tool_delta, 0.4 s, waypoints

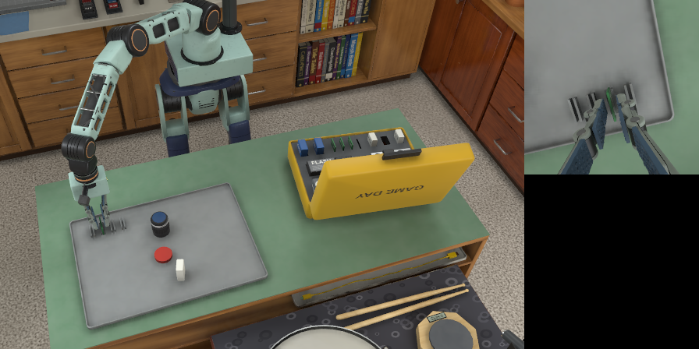R -443 1369 1053, 3 100 -8, -94 0 -34, 18. Base. Camera 2294, 2 74 67, 100 -2 0

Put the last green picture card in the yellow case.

R500500501500501501482 B500500500
